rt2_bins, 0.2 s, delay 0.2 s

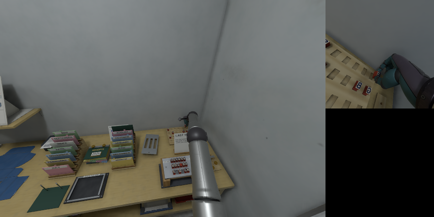R 842 -144 62, 6 -10 -99, 100 7 5, 4, tips 15 33 124, 16 61 125, 7 44 66, -10 41 59, -21 40 53. Base. Camera 34 146 785, 84 -6 -54, -7 -100 0

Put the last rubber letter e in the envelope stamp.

0 102 138 154 128 128 128 255 128 128 128 128 128 128 128 129 127 128 129 127 128 129 127 128 128 128
